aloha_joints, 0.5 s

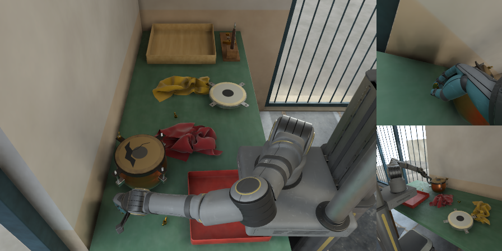R joints -63 79 -62 90 50 32 43, 561 88 61, -1 -1 -100, 72 -69 0, 5, tips 13 30 104, 18 46 105, 3 48 106. Torso joints 587. Base. Camera 338 525 945, 1 -69 -73, -100 -1 0
[-1.106, 1.379, -1.089, 1.563, 0.870, 0.551, 0.745, 0.06, 0.013, 0.030, 0.104, 0.018, 0.046, 0.105, 0.003, 0.048, 0.106, 0.587, 0.000, 0.000, 0.000]

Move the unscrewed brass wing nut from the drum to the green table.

[-1.097, 1.545, -1.094, 1.457, 0.903, 0.606, 0.942, 0.00, 0.012, 0.037, 0.102, 0.018, 0.044, 0.105, 0.003, 0.042, 0.103, 0.585, 0.000, 0.000, 0.000]
